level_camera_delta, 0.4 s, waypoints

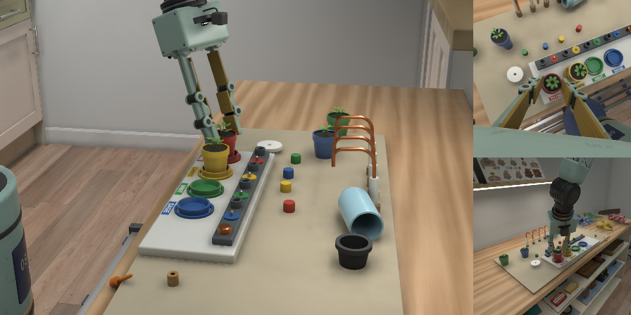R -33 460 1307, 28 93 -24, -66 0 -75, 51. Base. Camera 1412, 0 37 93, 100 1 0

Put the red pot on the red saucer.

R500501500500500500515 B500500500
